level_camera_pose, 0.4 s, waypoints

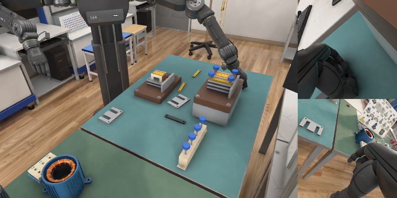R -452 436 808, 0 100 0, 57 0 -82, 47, tips 12 -1 104, 13 79 105, 5 36 62, -9 33 56, -18 33 49. L 433 618 935, -10 99 3, -91 -10 40, 10, tips 14 -23 91, 15 -55 91, 5 -37 63, -8 -34 56, -18 -33 50. Base. Camera 617, -2 58 81, 100 3 0
R387609452500600500557500418047t500500500i500500500m500500500r500500500l500500500 L608655484490599503409490540010t500500500i500500500m500500500r500500500l500500500 B500500500

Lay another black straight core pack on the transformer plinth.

L608655484490599504409489540003t500496499i500507500
